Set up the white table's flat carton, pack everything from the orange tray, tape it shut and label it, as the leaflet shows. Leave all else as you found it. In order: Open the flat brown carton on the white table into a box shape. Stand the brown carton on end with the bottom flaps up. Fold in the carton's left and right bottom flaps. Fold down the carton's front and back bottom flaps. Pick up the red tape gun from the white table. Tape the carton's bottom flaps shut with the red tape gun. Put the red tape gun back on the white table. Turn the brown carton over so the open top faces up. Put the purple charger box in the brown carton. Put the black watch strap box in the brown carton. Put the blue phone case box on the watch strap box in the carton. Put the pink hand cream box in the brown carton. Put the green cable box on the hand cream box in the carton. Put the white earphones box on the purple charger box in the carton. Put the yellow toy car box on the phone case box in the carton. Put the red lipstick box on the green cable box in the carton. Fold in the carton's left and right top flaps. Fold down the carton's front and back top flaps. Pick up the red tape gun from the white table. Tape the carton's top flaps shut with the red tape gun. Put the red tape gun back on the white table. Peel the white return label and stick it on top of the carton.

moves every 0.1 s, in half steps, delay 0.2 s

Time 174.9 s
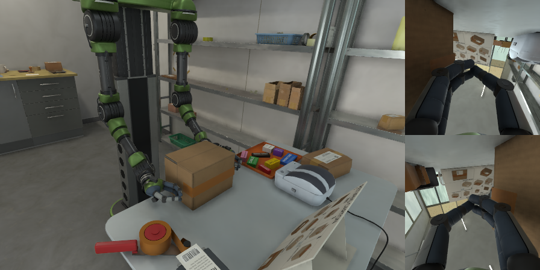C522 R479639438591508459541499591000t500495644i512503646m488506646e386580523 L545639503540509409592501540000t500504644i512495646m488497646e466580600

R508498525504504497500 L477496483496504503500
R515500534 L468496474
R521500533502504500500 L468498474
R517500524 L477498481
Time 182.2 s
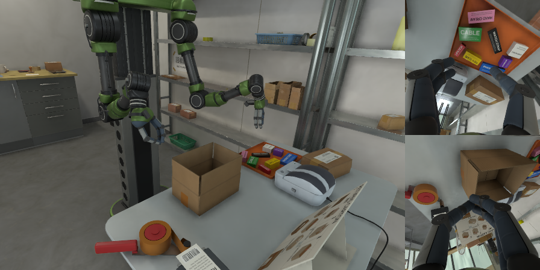C522 R457586458554584500555465576000t500495644i512503647m488506646e387580523 L583595557517598489541503591064t500541645i512460647m488461647e496575583

L539438547504488487500
L522462529503492492500
L508480515501496496500
L501492506
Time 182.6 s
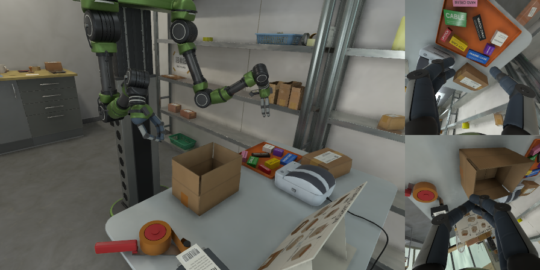C522 R457585458555584499555465576000t500495644i512503647m488506646e387580523 L591584565525597493534498594064t500541645i512460647m488461647e502573582

Rt500501499
hold
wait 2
B500501499
B498508495
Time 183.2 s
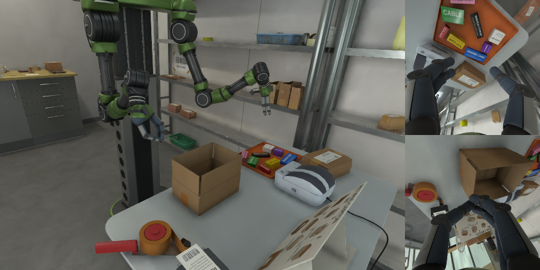C522 R457585458555584500555465576000t500495644i512503647m488506646e387580523 L591583566526596493534498594064t500541645i512460647m488461647e502573582

B494522486
B490537476
B488550468
B486556464
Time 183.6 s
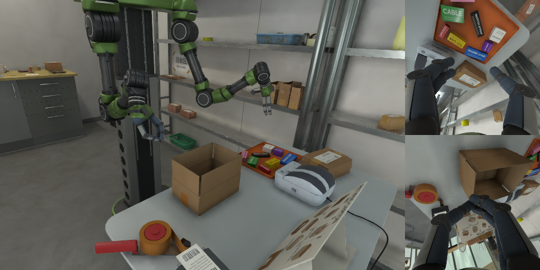C522 R456585460555584499556464574000t500495644i512503647m488506646e388580526 L593582565526596493536497593064t500541645i512460647m488461647e504573584

B486558463
B487553465
R495502495 B490543471
B493528480
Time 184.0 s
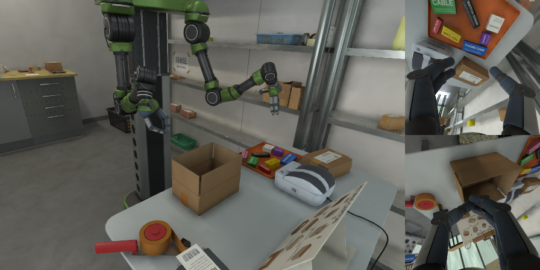C522 R460584480554584492565465568000t500495644i512503647m488506646e398580553 L607583569524596489546498589064t500541645i512460647m488461647e521573596

B497513491
hold
hold
hold
